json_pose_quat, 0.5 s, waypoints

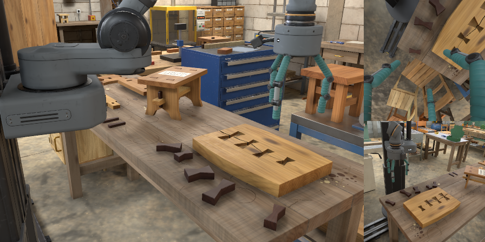R 575 -138 272, 0 0 -100, 0 100 0, 128. Base. Camera 72 -774 534, 32 88 -35, 94 -34 0
{"arm": {"position": [0.575, -0.138, 0.272], "rotation": [0.000, 0.000, 1.000, 0.000], "gripper": 0.128}, "base": [0.000, 0.000, 0.000]}

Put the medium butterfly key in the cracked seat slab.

{"arm": {"position": [0.573, -0.142, 0.164], "rotation": [0.000, -0.022, 1.000, 0.000]}}
